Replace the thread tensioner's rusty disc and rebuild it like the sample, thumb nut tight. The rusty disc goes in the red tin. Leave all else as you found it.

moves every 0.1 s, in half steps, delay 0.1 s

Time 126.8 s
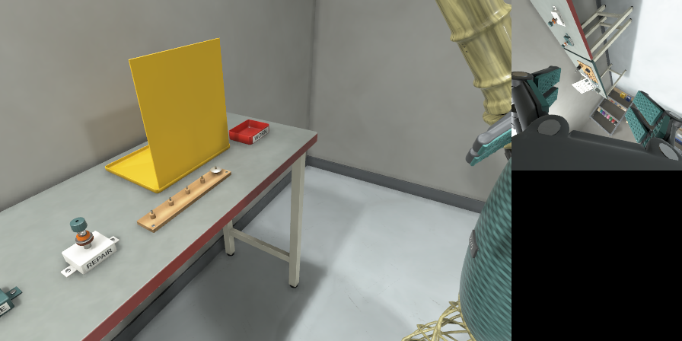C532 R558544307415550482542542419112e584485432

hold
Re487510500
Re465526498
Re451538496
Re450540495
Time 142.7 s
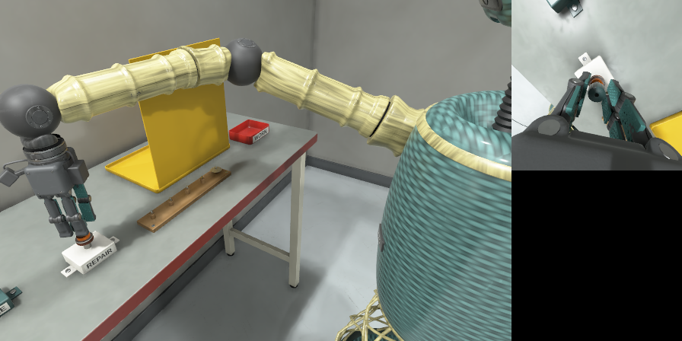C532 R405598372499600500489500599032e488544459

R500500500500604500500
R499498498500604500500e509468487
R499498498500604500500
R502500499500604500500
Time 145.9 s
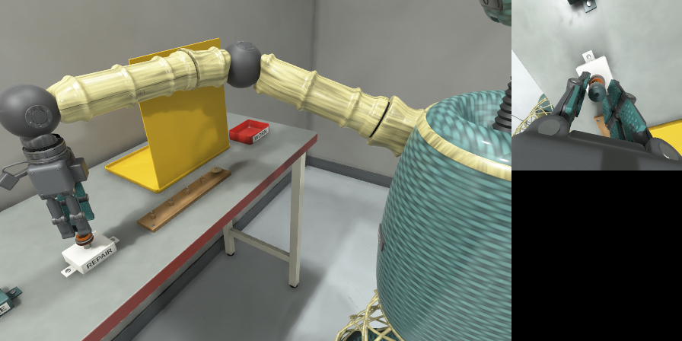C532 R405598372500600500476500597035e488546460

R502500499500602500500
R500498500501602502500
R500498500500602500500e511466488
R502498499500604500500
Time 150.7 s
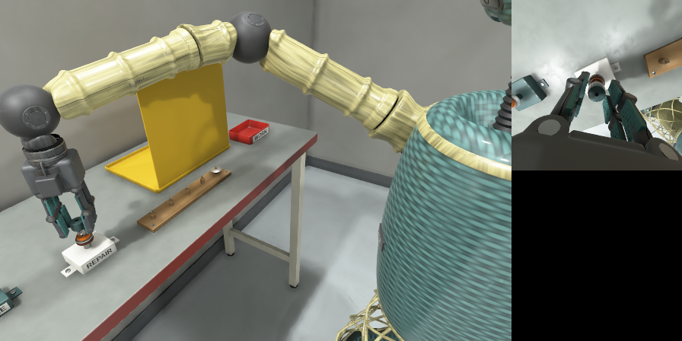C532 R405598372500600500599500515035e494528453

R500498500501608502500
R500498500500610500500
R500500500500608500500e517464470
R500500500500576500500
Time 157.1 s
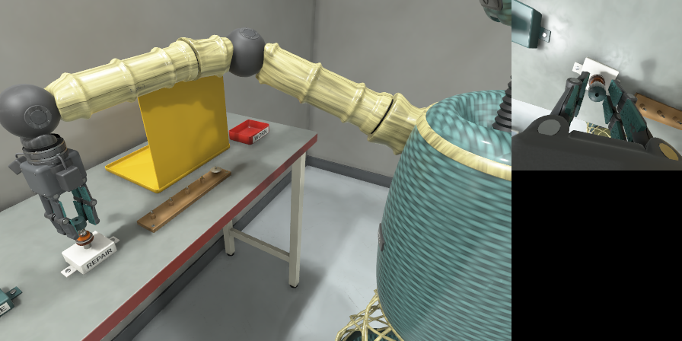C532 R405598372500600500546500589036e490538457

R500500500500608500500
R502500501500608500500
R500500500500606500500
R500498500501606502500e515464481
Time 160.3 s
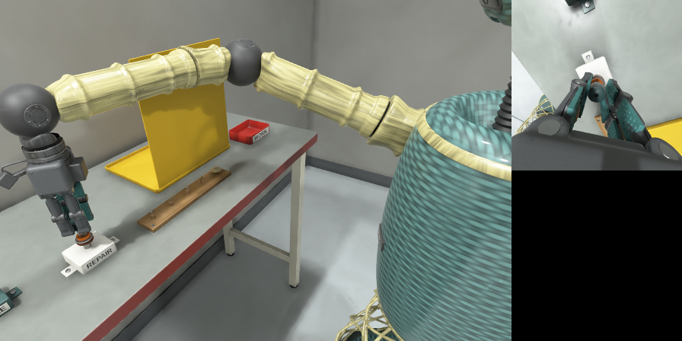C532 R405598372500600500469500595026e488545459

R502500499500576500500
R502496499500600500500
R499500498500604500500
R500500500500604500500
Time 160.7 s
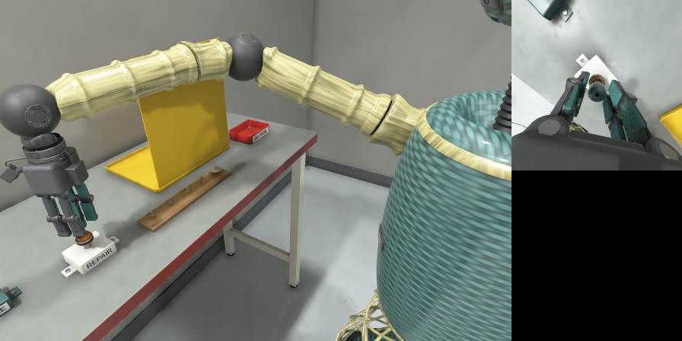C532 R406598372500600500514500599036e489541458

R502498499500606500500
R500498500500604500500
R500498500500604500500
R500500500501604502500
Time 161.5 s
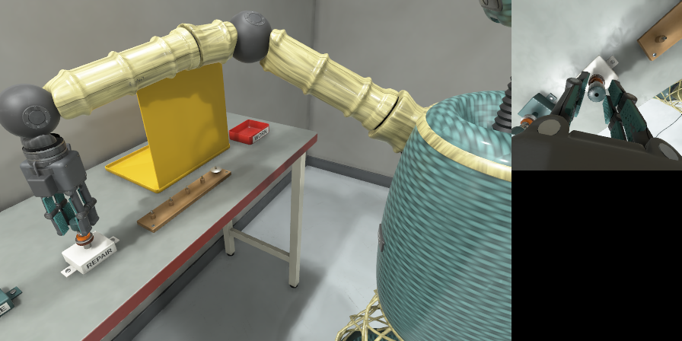C532 R406598372500600500599500484036e494528452

R500498500500610500500e516462475
R500500500501592502500
R500498500501550502500
R500498500500496500476
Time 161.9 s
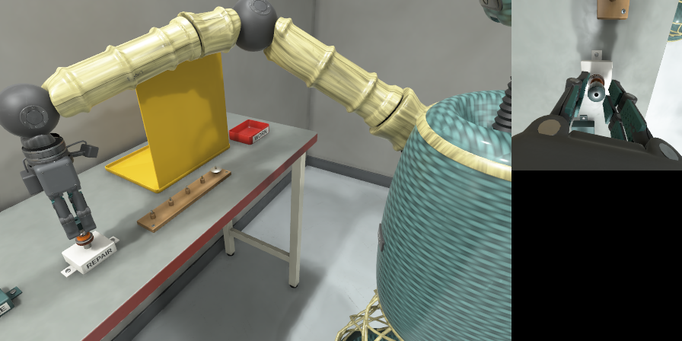C532 R406598372500600500559500419036e497520447

R500500500499440498500
R500502500500404500500
R501500498500392500500
R501500498499390498500
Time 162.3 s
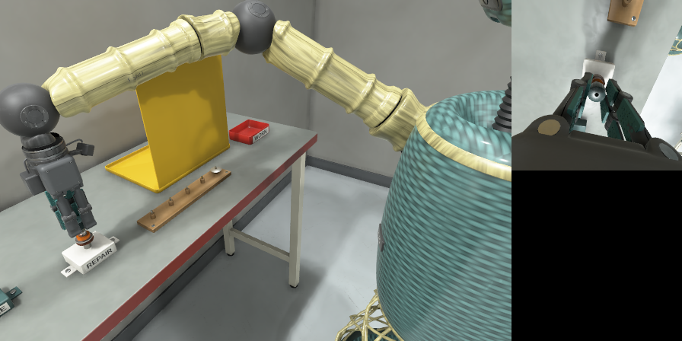C532 R405598372500600500576500435025e495524450

R501500498499392498500e488532518
R501500498498394499500
R501500498499394498500
R501500498499394498500
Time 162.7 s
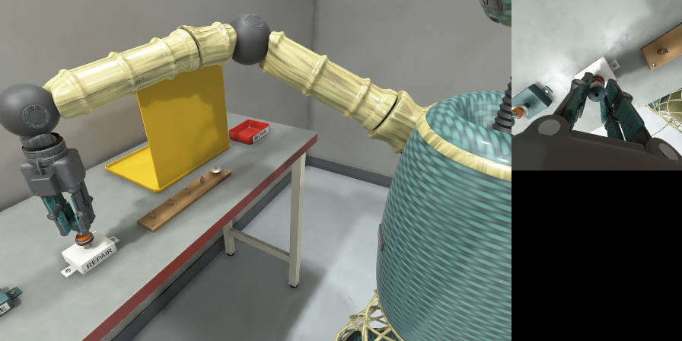C532 R405598372500600500598500521025e493531454

R501500498499394498500
R501500498499394498500
R501500498499396498500
R501500498499396498500
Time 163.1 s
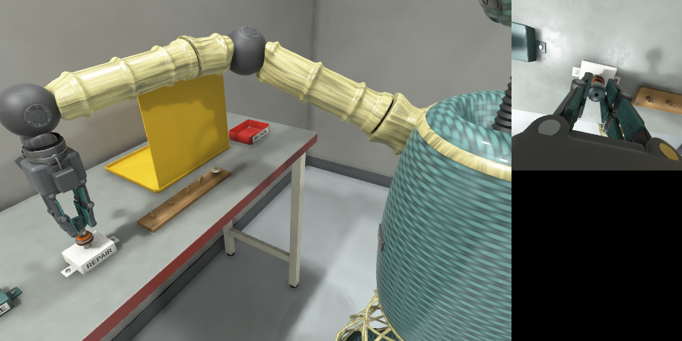C532 R405598372499600500562500579025e490538458

R501500498499394498500e491522505
R501500498501396498500
R501500498501432498500
R501500498500474500500
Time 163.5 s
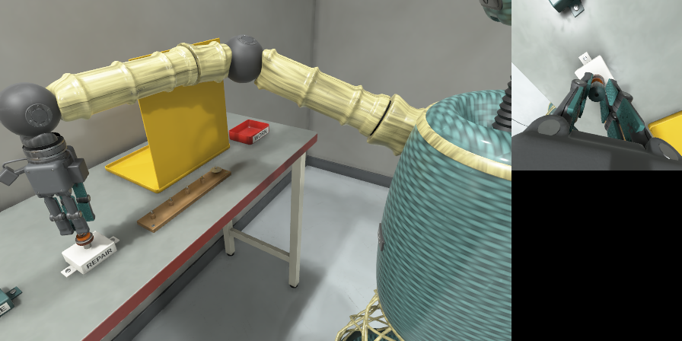C532 R405598372499600500487500599025e489543459

R501500498500494500500
hold
R501500498500504500510
R501500498500536500500
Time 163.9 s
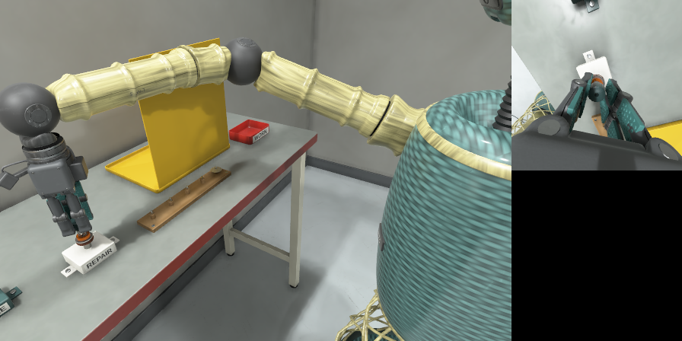C532 R405598372500600500466500594025e488544459

R502500499500576500500
R500498500500596500500
R500500500500602500500
R500500500500602500500
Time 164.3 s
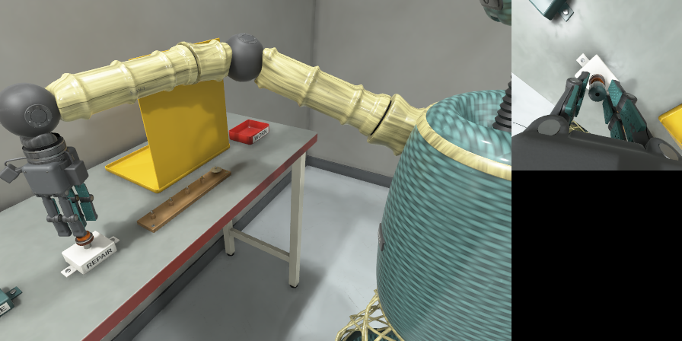C532 R406598372500600500513500599035e489541458

R500498500500604500500
R502498499500606500500
R500500500501608502500e513466488
R500500500501606502500
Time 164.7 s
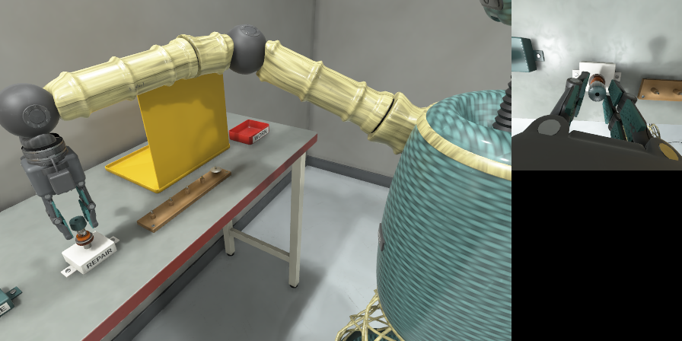C532 R406598372500600500580500560035e491535456

R502498499500606500500
R500500500500608500500
R500500500501608502500e515462479
R500498500501606502500
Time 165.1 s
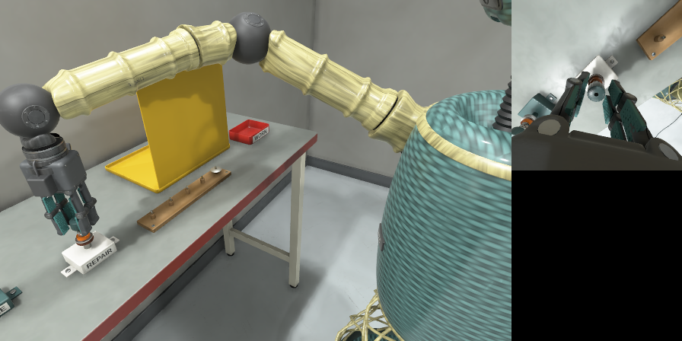C532 R406598372500600500599500483035e493529453

R502496499500606500500
R500500500500606500500
R500500500501606502500e519462472
R500498500501578502500
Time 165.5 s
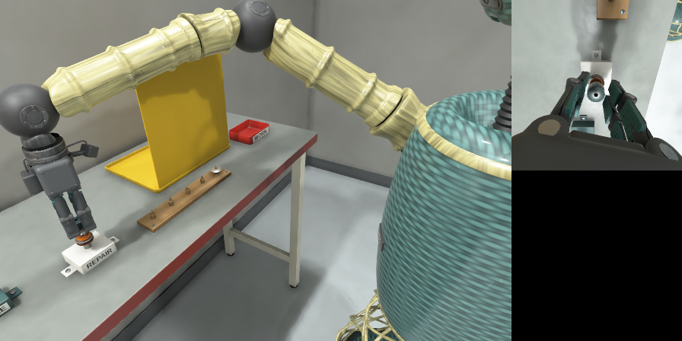C532 R406598372500600500556500417035e496521448

R502498499500534500477
R500500500500480500500
R500500500500428500500
R499498498500400500500
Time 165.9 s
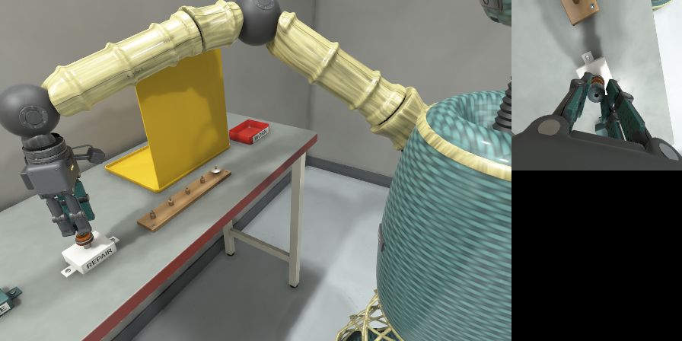C532 R406598372500600500531500405026e498518445

R499498498499394498500e486532525
R501498498498394499500
R501498498498392499500
R501498498499392498500
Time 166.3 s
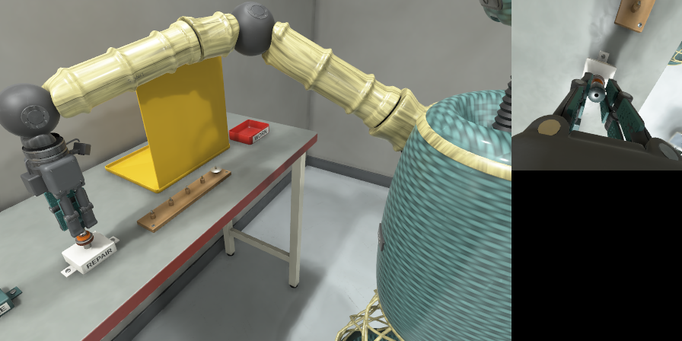C532 R405598372500600501589501454025e495525451

R501498498499392498500
R501498498499392498500
R501496498499392498500
R501496498499392498500e491528511
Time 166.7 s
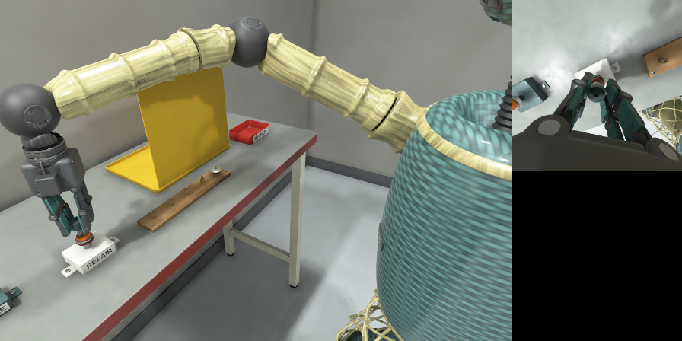C532 R405598372499600501594501533025e492533455

R501496498499394496500
R503496497499394496500
R503494497501396498500
R501498498502398499500
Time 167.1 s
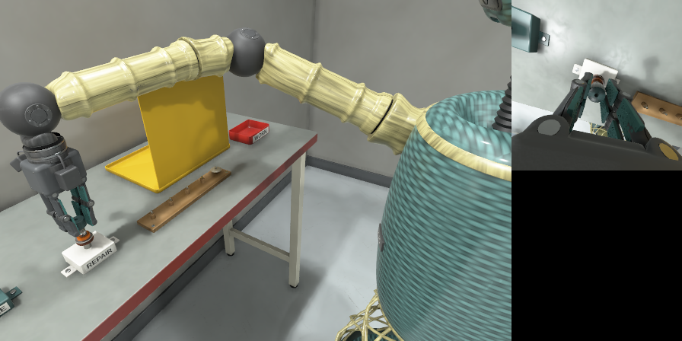C532 R405597372500600500541500591025e490539458

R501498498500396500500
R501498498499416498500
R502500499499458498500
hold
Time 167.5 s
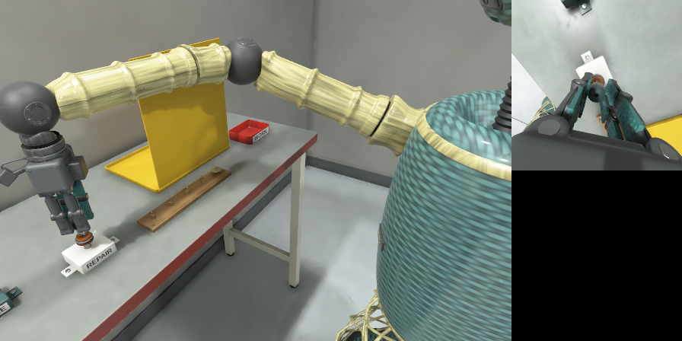C532 R405597372500600500471500596025e488544459

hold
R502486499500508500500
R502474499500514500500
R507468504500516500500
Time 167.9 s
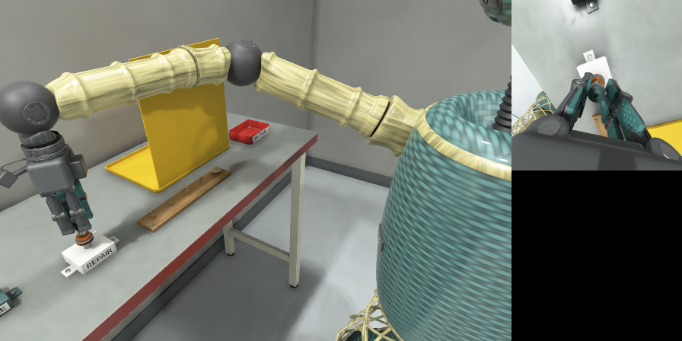C532 R405596372500600500468500595025e488544459

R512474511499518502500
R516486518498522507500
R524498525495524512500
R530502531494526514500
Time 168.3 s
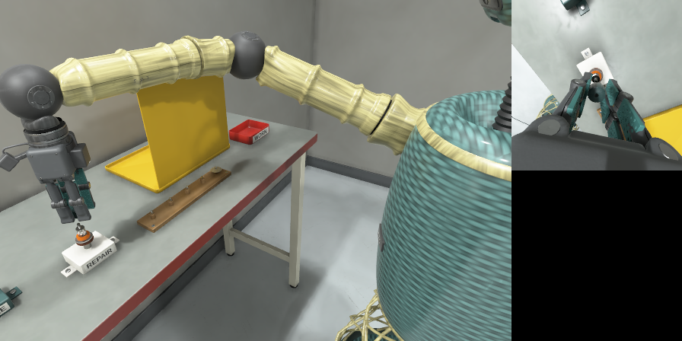C532 R407591374498600499479500598027e491540463

R536504538492528517500
R539506541492530517500
R539508543494530514500
R539508541497530503500
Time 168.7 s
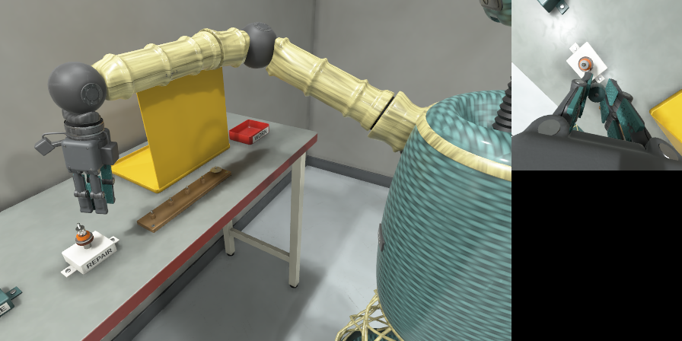C532 R415592382484599496503504600025e499537478

R541510541500530492500
R541510541500528485500
R540508539501528481500
R535508536501530481500
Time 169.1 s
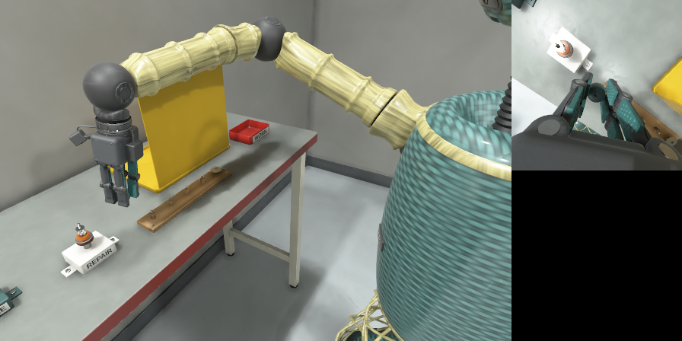C532 R424594391486599498525505597025e506535487

R531510531501530481500
R526516526500526485500
R521522521500522492500
R512526511501518496500
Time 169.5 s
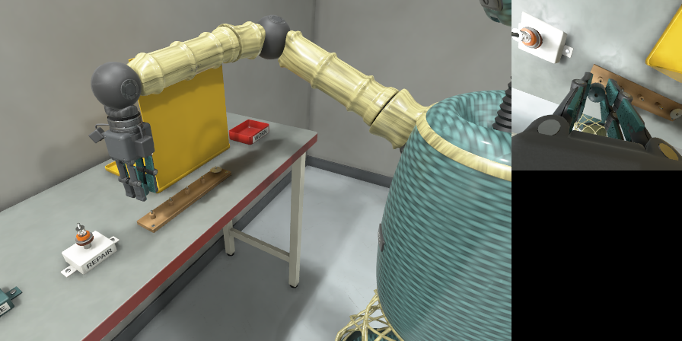C532 R431597399498600500546501589025e509535491

R505526503501512498500
R502518499500506500500
hold
hold
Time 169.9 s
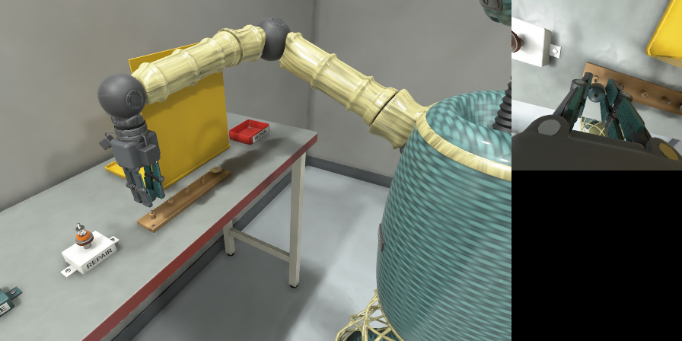C532 R433602400500600500554500584025e509536493

hold
hold
R500504500
R498508499
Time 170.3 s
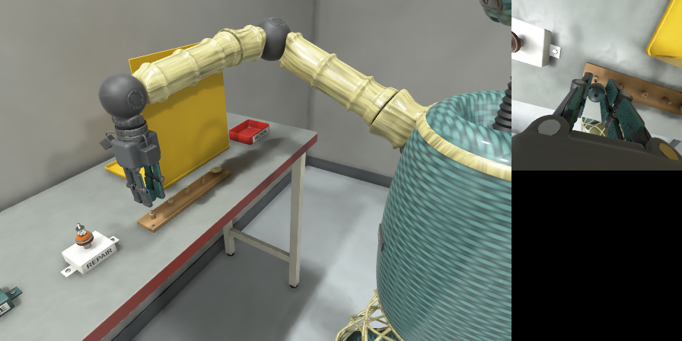C532 R433602400500600500554500584025e509537493

R498510499
R499510496
R499508496
R498508499
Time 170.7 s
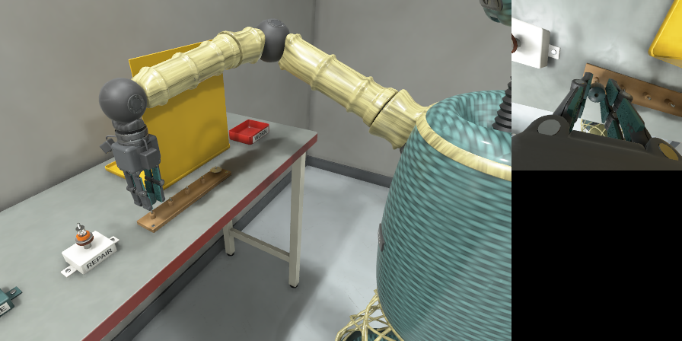C532 R432604400500600500554500584025e508537493

R498510499
R500510500
R502510499
R502510499
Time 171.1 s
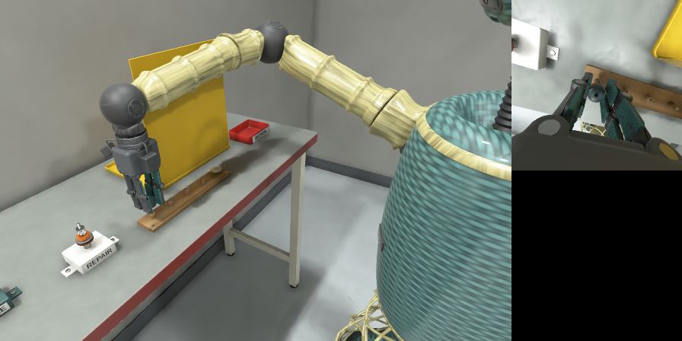C532 R432606400500600500554500584025e508538492

R500510500
R500510500
R500510500
R500508500
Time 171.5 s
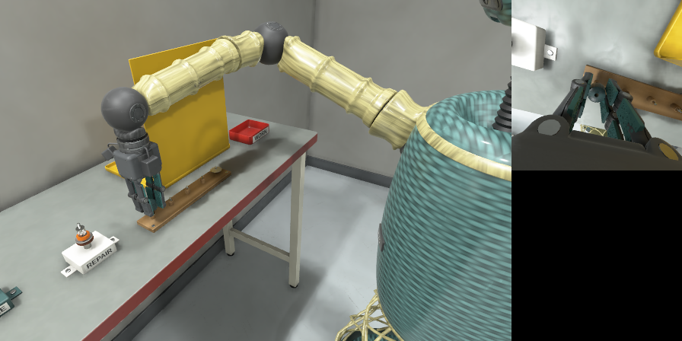C532 R432609400500600500554500584025e507539493

R500506500
R499504498
R499504498
hold
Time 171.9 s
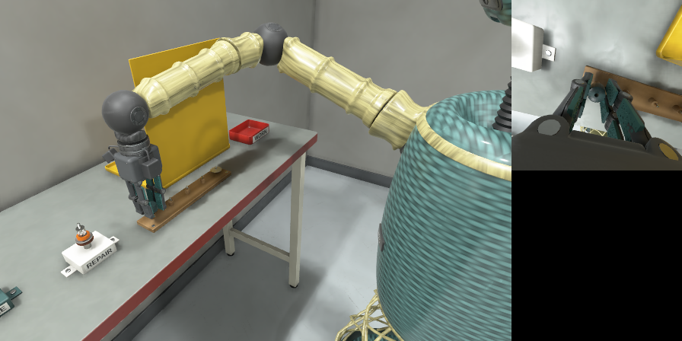C532 R432610400500600500554500584025e507540493

R502502499
R502502499
R502504499
hold
R502508499
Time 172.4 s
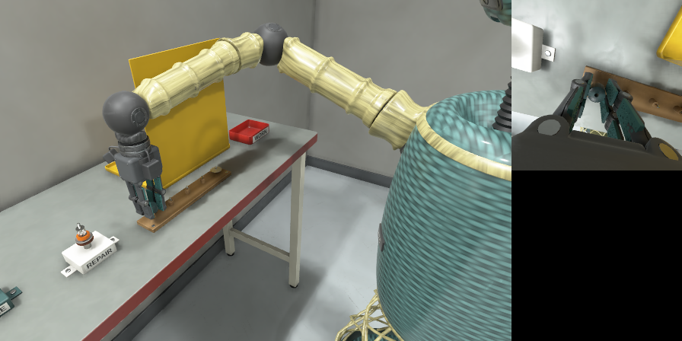C532 R432611400499600500554500584025e507540493

R502510499
R500500500500500500500
R502496499
hold
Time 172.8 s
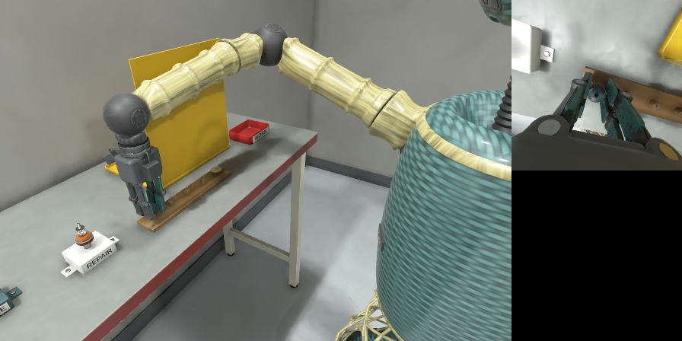C532 R432611400499600500554500584025e507540493

hold
hold
hold
R501500498499500498500
R501502498
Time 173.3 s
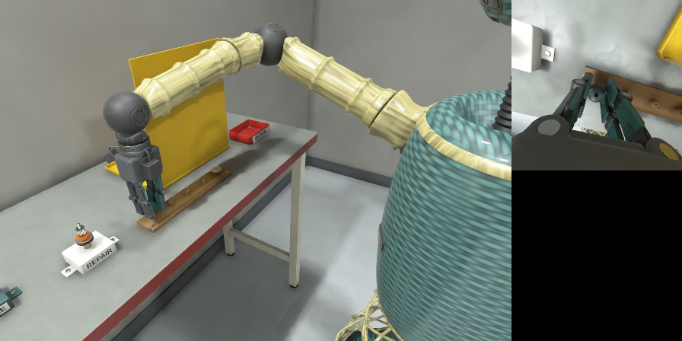C532 R432611400499600500554501584025e507540493

hold
R502504499
R502506499
R502508499
R502510499
R502512499
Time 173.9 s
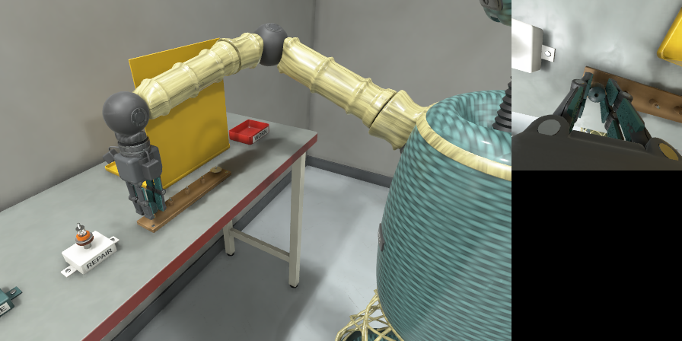C532 R432611400499600500554501584025e507540493

hold
R501502498
R501500498500500500517
hold
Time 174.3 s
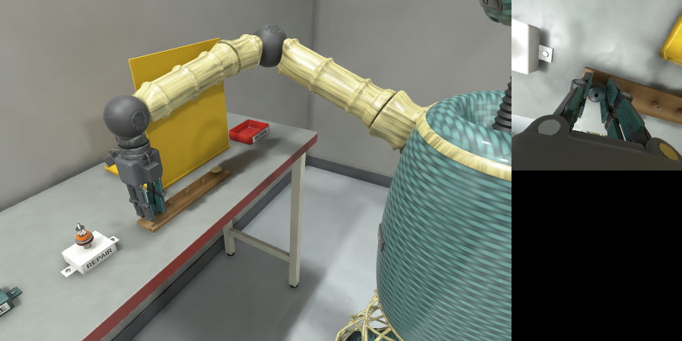C532 R432612400500600500554500584025e507541493

hold
R502500499
hold
R500500500
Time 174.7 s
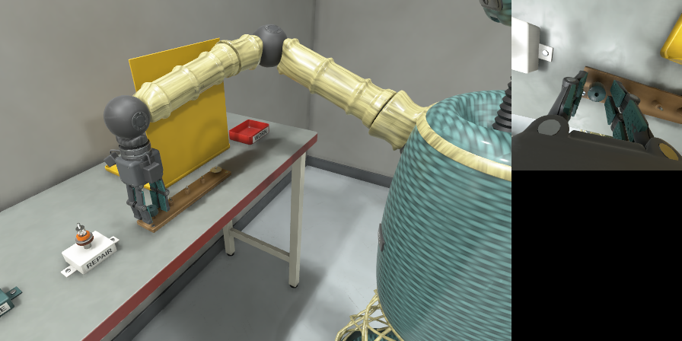C532 R432613400500600500554500584043e507541493

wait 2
R500480500
R498458499
R491440490501500498500
R482436480500500500500
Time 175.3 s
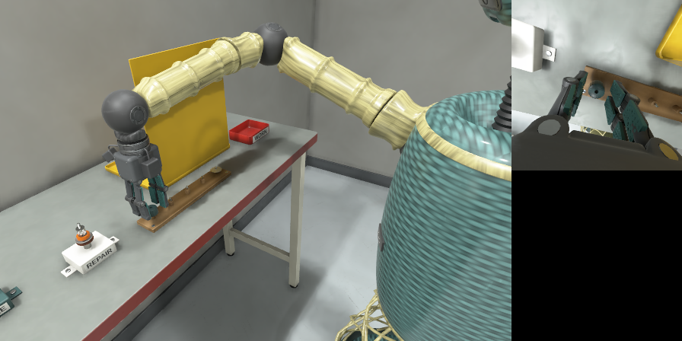C532 R432608400500600499554501584043e507539493

R467446464497500513500
R453460451496500524500
R438472436496500522500
R429480426497500513500
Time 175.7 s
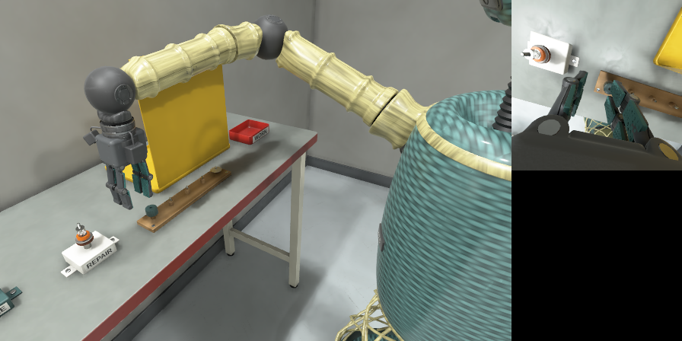C532 R425596393492600498554506584043e506534486

R426486423501500496500
R434492429505500480500
R451510445506500477500
R469526463506500484500
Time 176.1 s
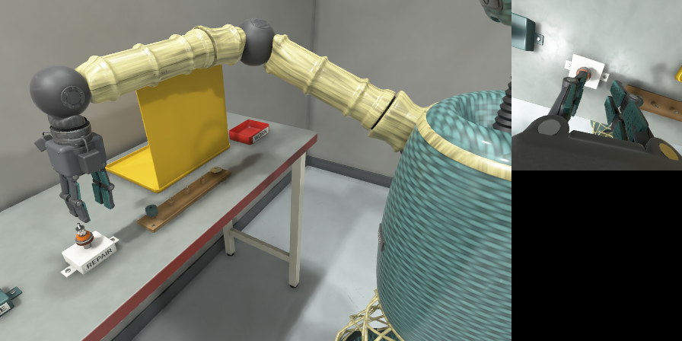C532 R410593377494600499554504584043e495535466

R485544483504500493500
R494554493504500499500
R499552498504500499500
R502540499
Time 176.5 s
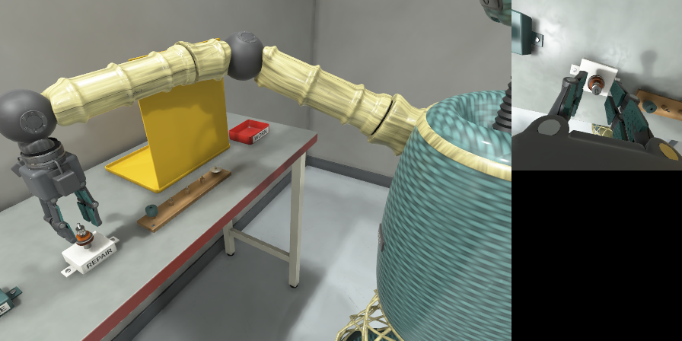C532 R405601372503600502554497584043e489541456

R502522499
hold
hold
hold
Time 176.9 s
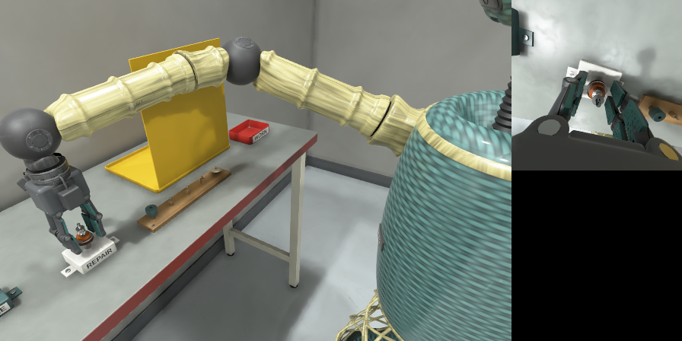C532 R405607372503600503554496584043e488543456

R500498500
R500498500500500500470
R500498500
hold
hold
